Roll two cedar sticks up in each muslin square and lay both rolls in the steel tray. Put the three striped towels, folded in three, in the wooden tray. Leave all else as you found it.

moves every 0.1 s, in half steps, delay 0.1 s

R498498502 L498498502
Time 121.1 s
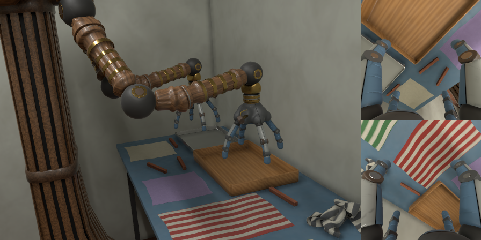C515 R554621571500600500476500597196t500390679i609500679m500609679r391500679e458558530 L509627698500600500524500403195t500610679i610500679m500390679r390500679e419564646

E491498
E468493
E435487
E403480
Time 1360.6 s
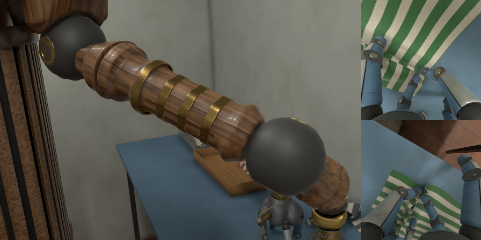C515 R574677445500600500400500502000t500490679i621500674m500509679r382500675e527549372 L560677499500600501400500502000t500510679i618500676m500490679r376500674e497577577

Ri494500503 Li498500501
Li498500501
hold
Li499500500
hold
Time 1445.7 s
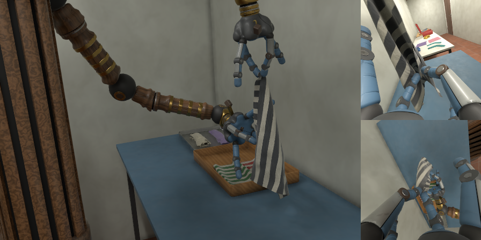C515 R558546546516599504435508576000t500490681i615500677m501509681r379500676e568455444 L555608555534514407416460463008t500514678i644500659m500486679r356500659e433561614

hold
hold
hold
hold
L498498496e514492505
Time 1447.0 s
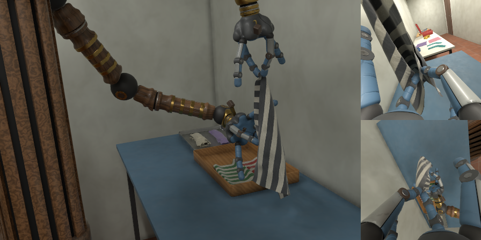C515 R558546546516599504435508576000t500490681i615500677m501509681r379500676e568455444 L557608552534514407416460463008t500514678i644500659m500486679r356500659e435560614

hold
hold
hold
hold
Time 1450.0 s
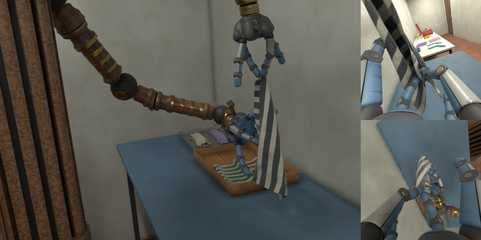C515 R558546546516599504435508576000t500490681i615500677m501509681r379500676e568455444 L557608552534514407416460463000t500510676i616500677m500491676r385500677e434560614

L481490524500494500500
L479486531500494500500
L478486536500494500500
L477488533500494500500e474504514
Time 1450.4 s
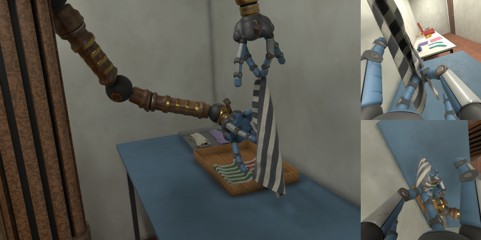C515 R558546546516599504435508576000t500490681i615500677m501509681r379500676e568455444 L554606558538514409418460460000t500510676i616500677m500491676r385500677e426563616

L479488531498494499500e474504514
L480486533498494499500e476502510
L482488526500496500500e482502505
L486492517500498500500e491500503
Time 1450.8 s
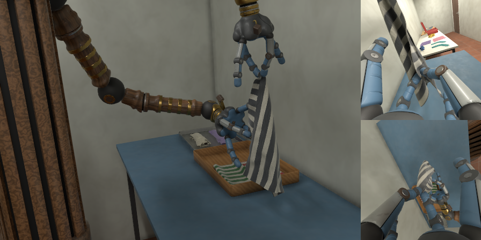C515 R558546547516599504435508576000t500490681i615500677m501509681r379500676e568455444 L550604565543514411420460455000t500510676i616500677m500491676r385500677e419564618

L492496509
hold
hold
hold
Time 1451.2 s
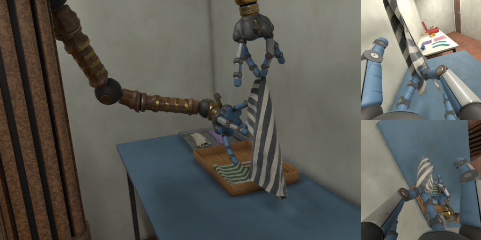C515 R558546547516599504435508576000t500490681i615500677m501509681r379500676e568455444 L549603567543514411420460455000t500510676i616500677m500491676r385500677e418564618

hold
hold
L496498499
hold
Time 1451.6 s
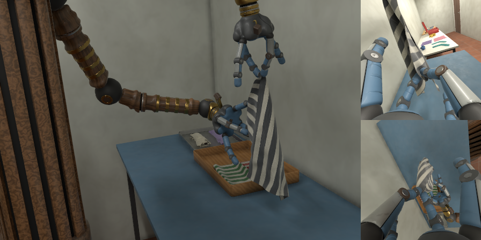C515 R558546547516599504435508576000t500490681i615500677m501509681r379500676e568455444 L549603567543514411420460455000t500510676i616500677m500491676r385500677e418564618

hold
hold
hold
hold
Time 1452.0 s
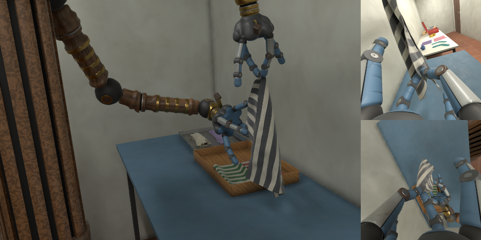C515 R558546547516599504435508576000t500490681i615500677m501509681r379500676e568455444 L549603567543514411420460455000t500510676i616500677m500491676r385500677e418564618

hold
hold
hold
hold
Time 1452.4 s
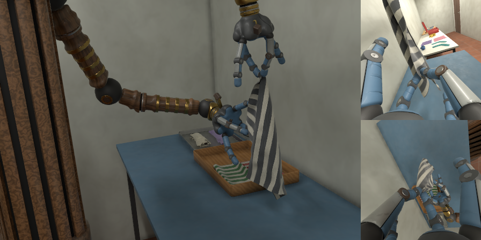C515 R558546547516599504435508576000t500490681i615500677m501509681r379500676e568455444 L549603567543514411420460455000t500510676i616500677m500491676r385500677e418564618

hold
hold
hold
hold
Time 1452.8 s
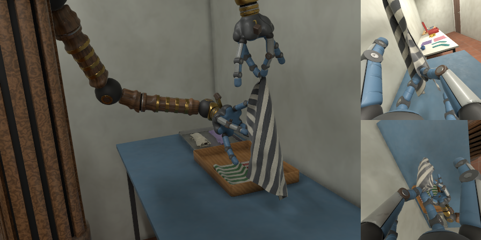C515 R558546547516599504435508576000t500490681i615500677m501509681r379500676e568455444 L549603567543514411420460455000t500510676i616500677m500491676r385500677e418564618

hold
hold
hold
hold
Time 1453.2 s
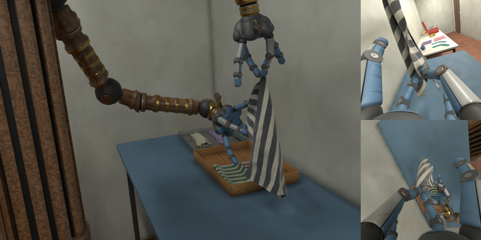C515 R558546547516599504435508576000t500490681i615500677m501509681r379500676e568455444 L549603567543514411420460455000t500510676i616500677m500491676r385500677e418564618

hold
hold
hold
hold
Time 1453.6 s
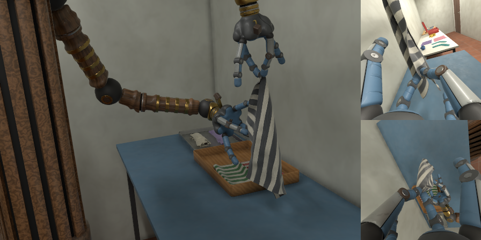C515 R558546547516599504435508576000t500490681i615500677m501509681r379500676e568455444 L549603567543514411420460455000t500510676i616500677m500491676r385500677e418564618

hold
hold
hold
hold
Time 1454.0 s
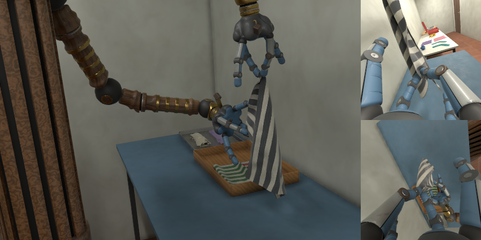C515 R558546547516599504435508576000t500490681i615500677m501509681r379500676e568455444 L549603567543514411420460455000t500510676i616500677m500491676r385500677e418564618

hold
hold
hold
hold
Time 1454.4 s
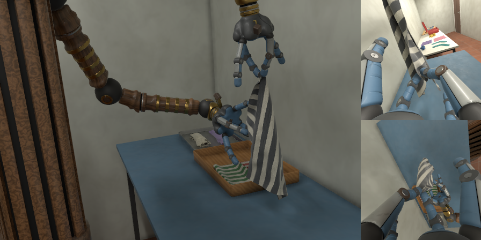C515 R558546547516599504435508576000t500490681i615500677m501509681r379500676e568455444 L549603567543514411420460455000t500510676i616500677m500491676r385500677e418564618

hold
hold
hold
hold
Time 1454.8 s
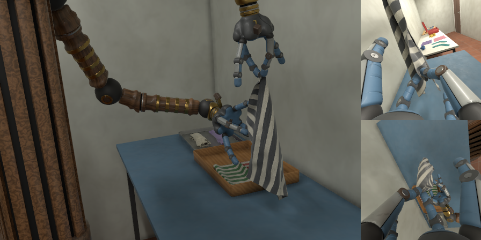C515 R558546547516599504435508576000t500490681i615500677m501509681r379500676e568455444 L549603567543514411420460455000t500510676i616500677m500491676r385500677e418564618

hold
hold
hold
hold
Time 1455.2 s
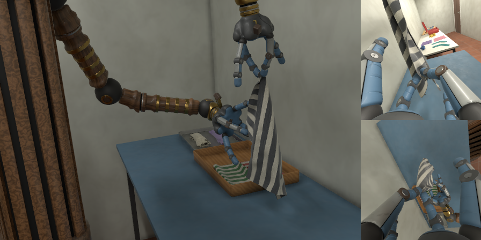C515 R558546547516599504435508576000t500490681i615500677m501509681r379500676e568455444 L549603567543514411420460455000t500510676i616500677m500491676r385500677e418564618

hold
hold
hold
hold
R499498502501498498500 L494488505506500502500
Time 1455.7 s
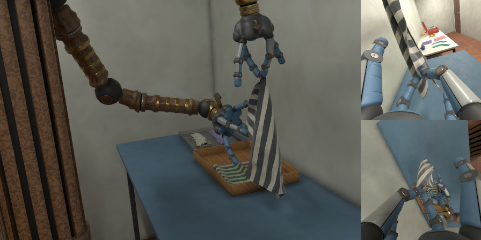C515 R558546547516599504435508576000t500490681i615500677m501509681r379500676e568455444 L549603567543514411420460455000t500510676i616500677m500491676r385500677e418564618

R501498503 L491478513513500502500
R501498506498496499500 L487468523521500502500
R503498507498494499500 L485460526527502504500
R504496508500494500500 L485456529528502505500e492460562
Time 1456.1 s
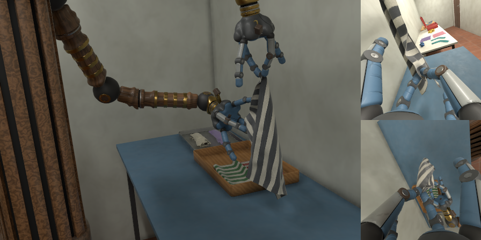C515 R559546547517598504433509574000t500490681i615500677m501509681r379500676e568455445 L547598570543526413421464450000t500509676i616500677m500491676r384500677e413561625

R504498508500496500500 L484456528528502505500
R504498505498496499500 L484458528528502505500
R504498505498494499500 L485458526527502506500
R505498506500494500500 L486456524528504505500t500487492
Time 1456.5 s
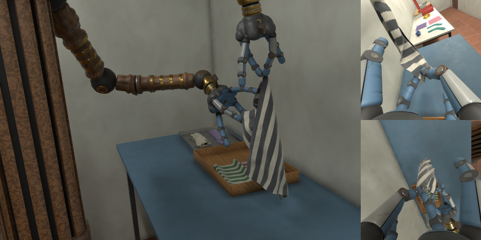C515 R561546549517598504430509570000t500490681i615500677m501509681r379500676e568455446 L544589578540548422422473443000t500509676i616500677m500491676r384500677e411552638

R505498506501494498500 L484456523528504505500
R509498508499490497500 L485454521527504506500
R514500512499484497500 L486452520527506506500e523432552
R517500514499480497500 L485450519527508504500e529428549
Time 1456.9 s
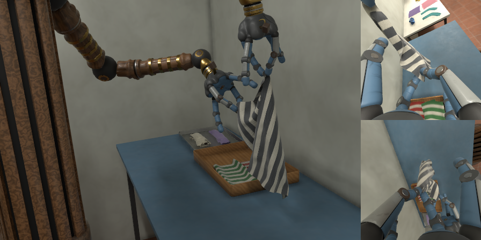C515 R563546551517598505425510566000t500490681i615500677m501509681r379500676e569455447 L541581583536564432421482441000t500509676i616500677m500491676r384500677e413538650

R520500516499478497500 L484450516525510505500
R520502516501478496500 L485450514527510506500
R520502516501476496500 L485448514527510506500
R521502515499476497500e502504511 L485446511525510505500
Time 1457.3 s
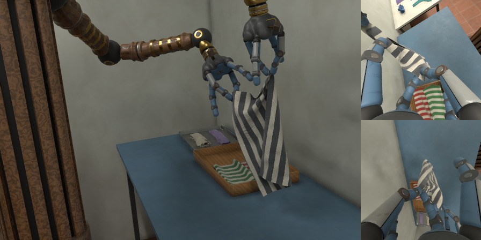C515 R569546556519598508414512550000t500490681i615500677m501509681r379500676e569456448 L538569588528580447417492444000t500509676i616500677m500491676r384500677e419523659

R519500515502478497500e501502513 L485448511525508505500
R516500518502478497500e502506511 L485452514527508506500
R517500521501476496500e503508517 L489454517527508506500
R524502533499474494500e505508525 L493464517524498504500
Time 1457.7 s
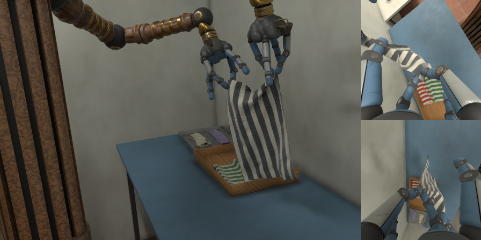C515 R573547559519598511407514535000t500490680i615500677m501509681r379500676e569456450 L535560591523589461415499448000t500509676i616500677m500491676r384500677e427507664

R530502545500474493500e505510542 L494476513519488504500
R529502554500476493500e505510549 L494482515518484502500
R525502559500474493500e505514549 L497482515516482501500
R525502559501474491500e504516551 L495486514516480501500
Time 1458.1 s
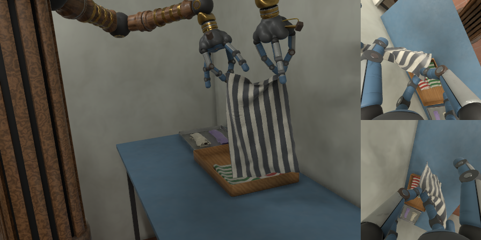C515 R580548570520597514403518516000t500491680i615500677m501509681r379500676e570458459 L535555595523595477420505441000t500509676i616500677m500491676r384500677e430498666

R525502556501474491500e502512550 L497486512519482501500
R525502556501474491500e501514552 L498486513519482501500
R524502557501474491500e500514553 L500488514516480501500
R521502558498476492500e498510557 L500490514516480501500
